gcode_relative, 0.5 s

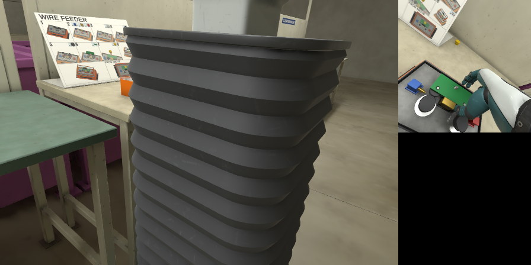R 507 -613 956, 0 5 -100, 100 4 0, 55, tips 16 13 124, 23 83 126, 6 82 125, -10 41 61, -22 40 56. Base. Camera -278 434 1089, 55 -74 -38, -79 -61 6

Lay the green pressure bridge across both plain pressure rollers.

G91 G1 X0.0 Y-0.5 Z27.9 A0.1 B0.2 C-0.1 S61.3
M100 (thumb) -2.0 -2.7 0.4
M100 (index) 0.0 -1.9 0.0
M100 (ring) 0.0 -0.6 1.8
M100 (little) -0.8 -0.1 1.5
